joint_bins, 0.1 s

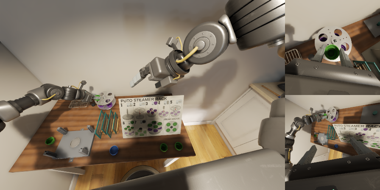R joints 123 34 -76 144 -68 6 22, 395 -79 1301, 39 50 -77, 27 -87 -42, 110. L joints 76 43 -93 79 -34 1 -102, 691 252 974, 47 -47 -75, -70 -71 0, 46. Torso joints 840. Base. Camera 129 -15 1536, 67 -12 -73, -18 -98 0

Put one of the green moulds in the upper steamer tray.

128 128 128 128 128 128 128 255 127 128 128 128 129 128 128 103 128 128 128 128
